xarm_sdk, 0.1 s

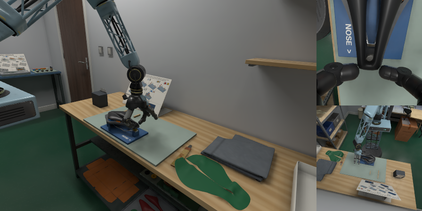R 566 -215 97, -1 1 -100, 99 -13 -1, 30, tips 0 -28 158, 30 125 157, 0 25 160, -30 124 157. Base. Camera -36 -726 514, 79 50 -36, 55 -84 4
arm.set_servo_cartesian([565.7, -215.1, 96.8, -179.5, -0.2, 82.5])
arm.set_gripper_position(167)
arm.move_thumb(0.0, -27.9, 158.0)
arm.move_index(30.3, 124.7, 157.0)
arm.move_middle(0.0, 25.4, 160.5)
arm.move_ring(-30.3, 124.3, 156.6)
base.move(0.0, 0.0, 0.0)

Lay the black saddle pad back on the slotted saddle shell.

arm.set_servo_cartesian([565.1, -219.1, 107.7, -179.5, -0.3, 82.5])
arm.set_gripper_position(170)
arm.move_thumb(0.0, -28.2, 158.1)
arm.move_index(30.3, 125.0, 157.2)
arm.move_middle(0.0, 25.6, 160.4)
arm.move_ring(-30.3, 124.4, 156.5)
